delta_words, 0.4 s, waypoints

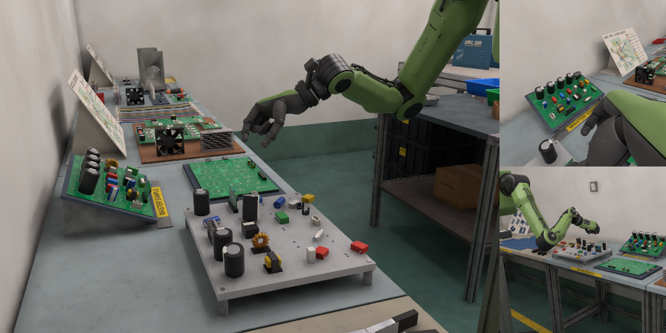R 8 265 947, -46 75 -48, -74 -2 67, 26, tips 15 19 124, 15 75 125, 6 44 74, -10 40 66. Base. Camera 414, -1 33 94, 100 2 0

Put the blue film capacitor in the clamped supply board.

R down 98 tipaway 0 close 1t500500500i500500500m500500500r500500500
